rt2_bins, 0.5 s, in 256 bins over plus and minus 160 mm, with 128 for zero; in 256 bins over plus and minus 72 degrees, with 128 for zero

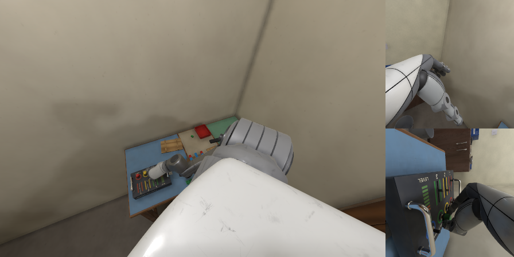R 489 -223 65, 71 -18 -68, 25 97 0, 4, tips 16 35 134, 17 63 135, 7 48 67, -11 47 60. L 281 418 756, 50 -55 -67, -80 -60 -11, 104, tips 9 10 133, 25 -112 135, 7 -113 135, -11 -113 131. Base. Head -58 47. Camera 94 -65 823, 36 -57 -74, -84 -54 0

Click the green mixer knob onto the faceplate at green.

0 128 128 130 128 128 128 239 126 105 137 123 151 138 128 128 128 128 128 128 128 128 128 128 128 128 0 128 128 128 128 128 128 128 128 128 128 128 128 128 128 128 128 128
